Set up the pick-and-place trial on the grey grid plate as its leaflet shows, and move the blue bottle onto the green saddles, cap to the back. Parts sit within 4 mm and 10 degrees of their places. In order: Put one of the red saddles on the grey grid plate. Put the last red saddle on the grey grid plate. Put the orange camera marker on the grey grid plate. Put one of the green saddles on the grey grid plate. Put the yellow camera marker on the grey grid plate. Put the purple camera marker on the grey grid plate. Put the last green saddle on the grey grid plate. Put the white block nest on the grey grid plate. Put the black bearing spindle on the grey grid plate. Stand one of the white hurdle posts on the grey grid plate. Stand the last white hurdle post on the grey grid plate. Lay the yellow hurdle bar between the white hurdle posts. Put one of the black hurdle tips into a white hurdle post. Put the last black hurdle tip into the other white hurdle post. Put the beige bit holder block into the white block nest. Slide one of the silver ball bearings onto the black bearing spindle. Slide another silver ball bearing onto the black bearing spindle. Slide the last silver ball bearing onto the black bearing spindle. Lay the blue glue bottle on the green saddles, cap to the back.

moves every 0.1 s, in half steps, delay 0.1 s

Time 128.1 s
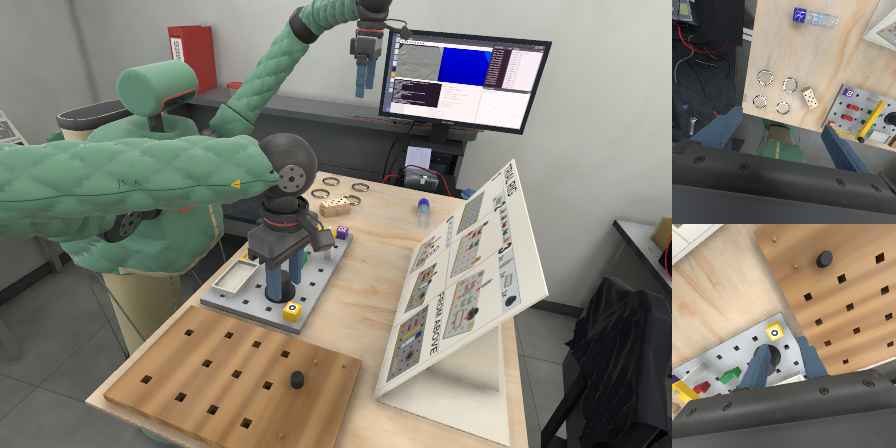C531 R488603360500600501444500417040e365551330 L524548494500600500473500404110e474517609

R526518403
R525520404
R520522420
R516526441
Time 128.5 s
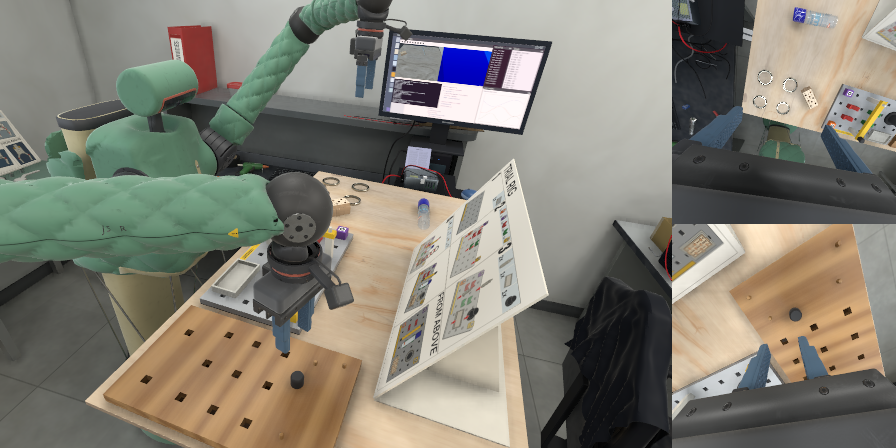C531 R494608338499600501444500417040e368556327 L524548494500600500473500404110e474517609

R509524468
R502516489
R497506501
hold
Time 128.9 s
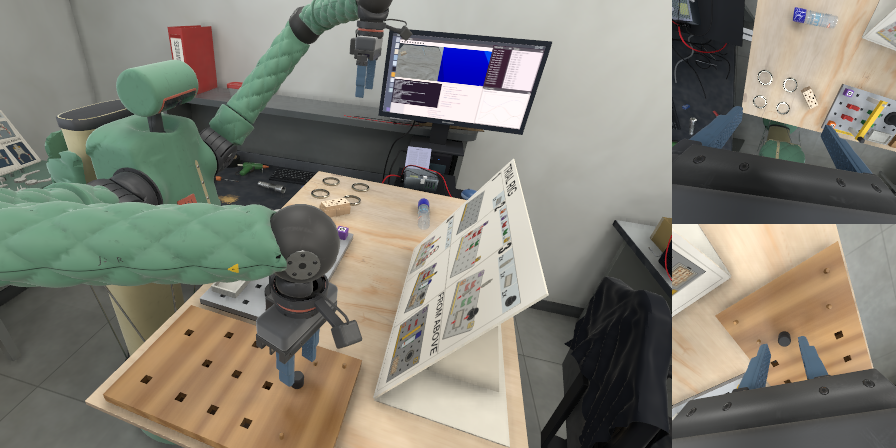C531 R496613332500600500445500417040e369559326 L524548494500600500473500404110e474517609

hold
hold
R499502502
R499510502
R498522503
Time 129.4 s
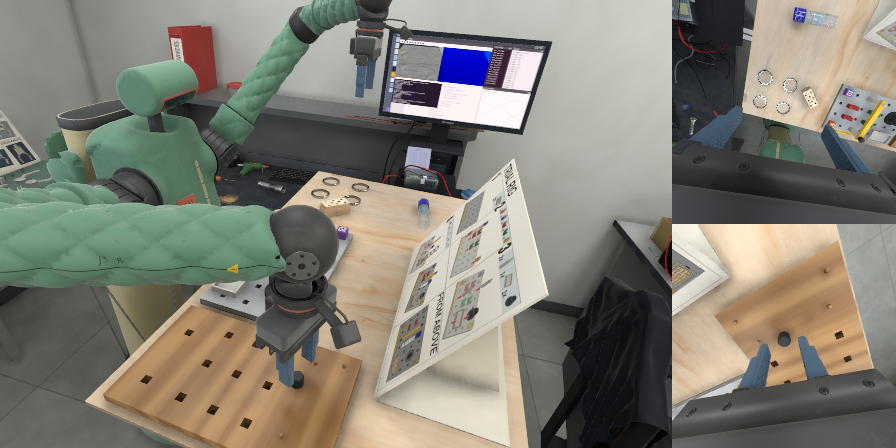C531 R496614332500600500444500417040e369559326 L524548494500600500473500404110e474517609

R496530502
R496526502
R498514503
hold
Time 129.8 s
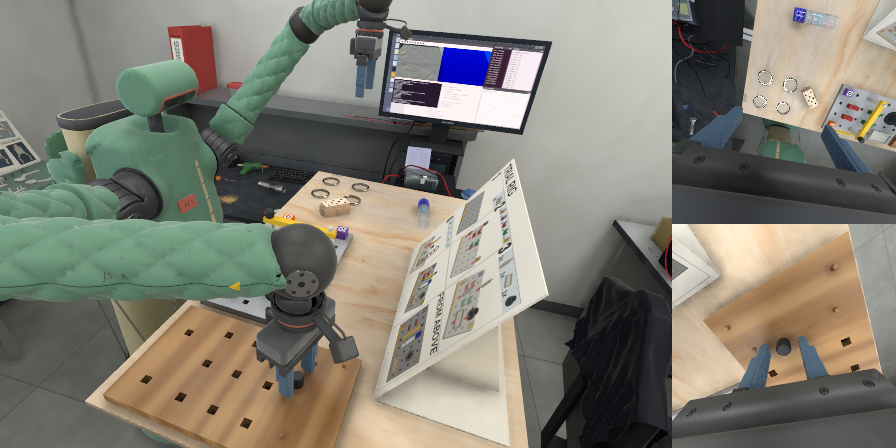C531 R496620332500600500444500417040e369561325 L524548494500600500473500404110e474517609

hold
R498496503501500498469
hold
hold
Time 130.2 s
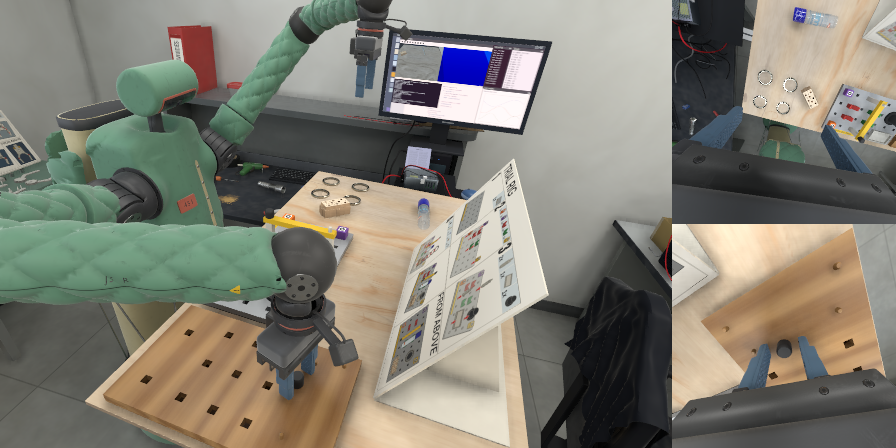C531 R496621332500600500444500417040e369562325 L524548494500600500473500404110e474517609

hold
R499494502
R498490503
R498484506
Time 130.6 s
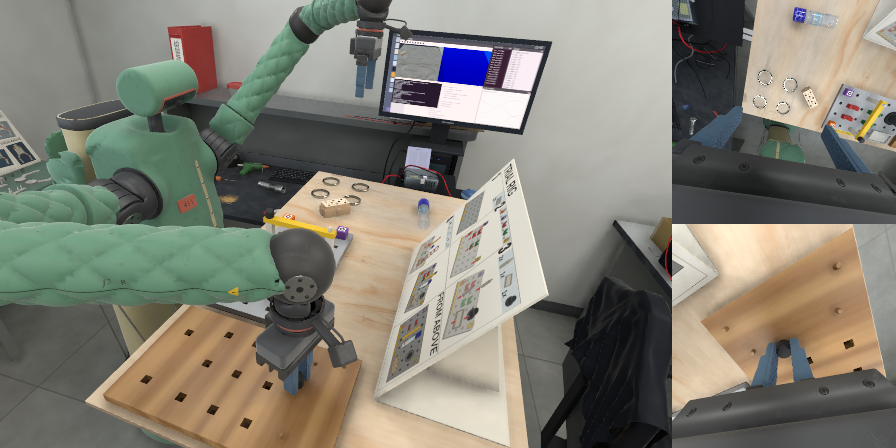C531 R496621332500600500444501417018e369562325 L524548494500600500473500404110e474517609

R499470516
R502458530
R505454560e526472514
R508458588e533466519
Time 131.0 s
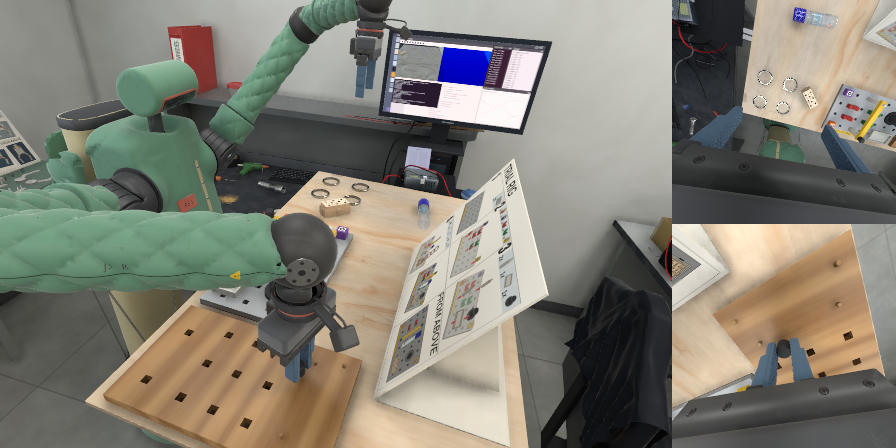C531 R496615335501600500445501417018e369559326 L524548494500600500473500404110e474517609

R511464606e538458526
R512468609e541456528
R512470609e543456529
R510470608e545456533
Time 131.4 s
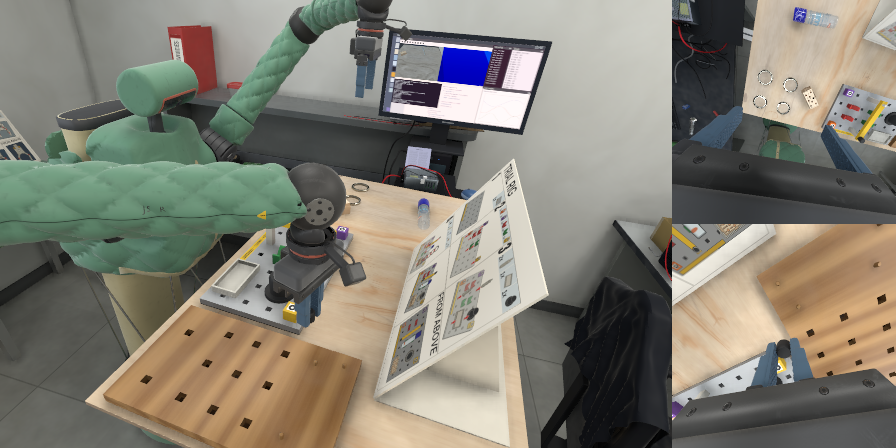C531 R499608356500600500444500417018e374550331 L524548494500600500473500404110e474517609

R510470608e549456535
R512470609e549456538
R512470609500500500500e553456540
R512472609
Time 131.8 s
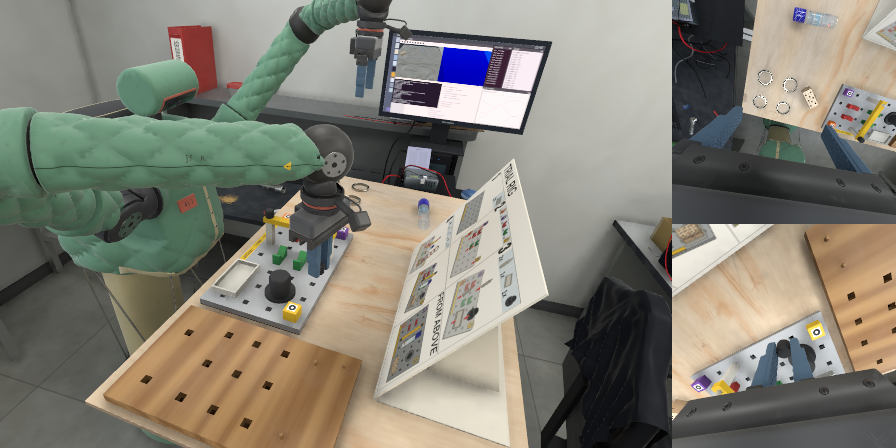C531 R502602379500600500444500417018e381540338 L524548494500600500473500404110e474517609

R512474609
R509478605e559478535
R508486588e558502513
R507496568e550504510
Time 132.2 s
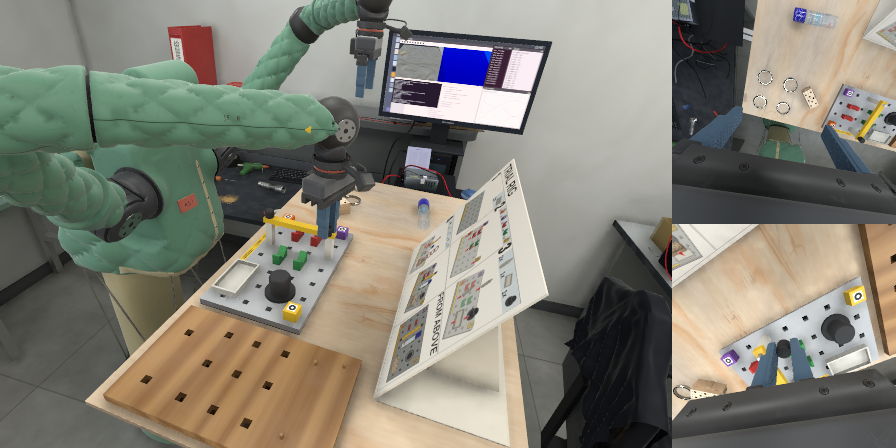C531 R504597401500600499444499417018e390532347 L524548494500600500473500404110e474517608

R503504540
R500508519
R497506508
R498504503
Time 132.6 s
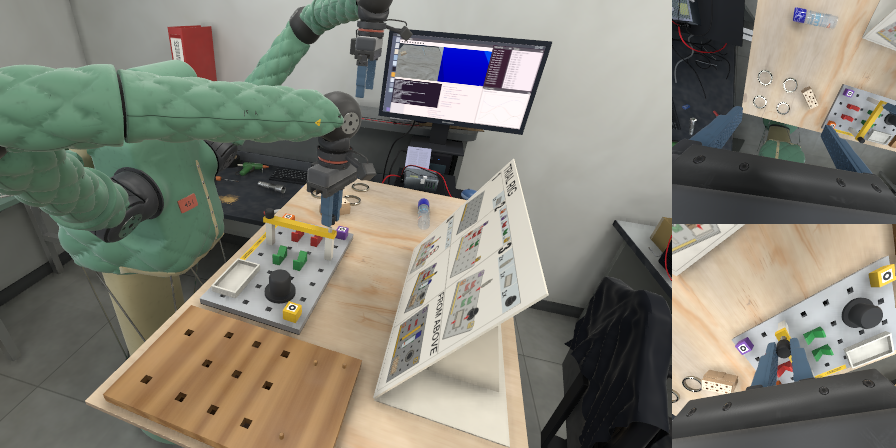C531 R506598411500600500444500417018e396531349 L524548494500600500473500404110e474517608

hold
hold
hold
R497500501
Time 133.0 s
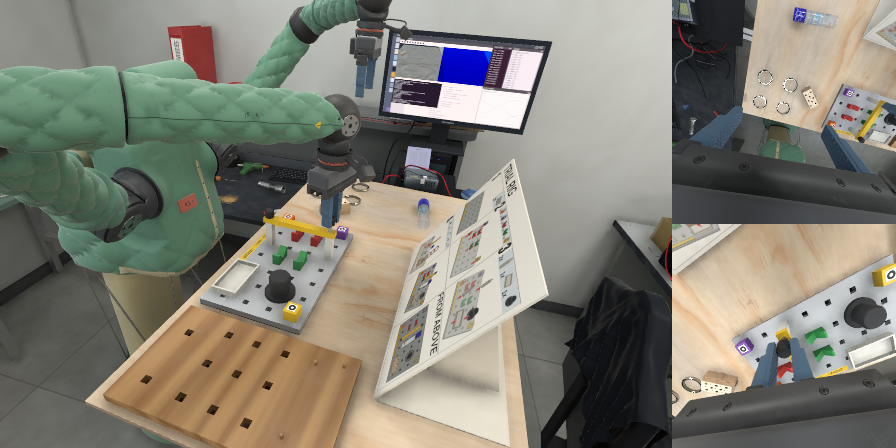C531 R506599411500600500444500417018e396532349 L524548494500600500473500404110e474517608

R497502501
R497506501
R499510502
R499514502
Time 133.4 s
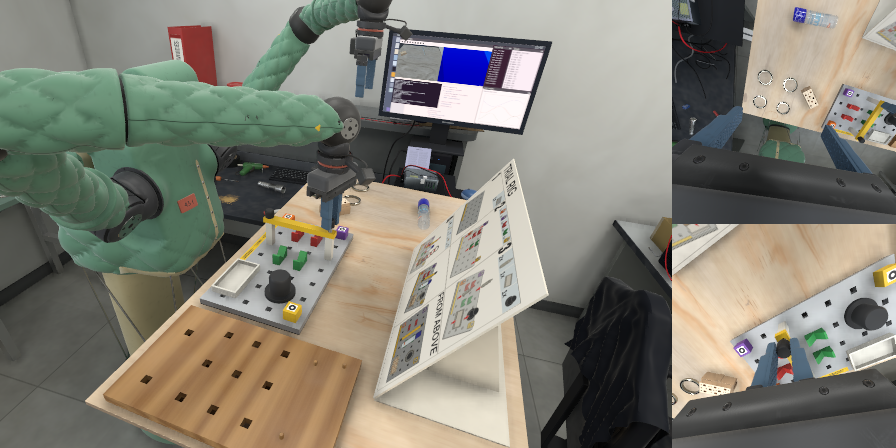C531 R506601411500600500444500417018e396532348 L524548494500600500473500404110e474517608

R498512503
R498506503
hold
hold
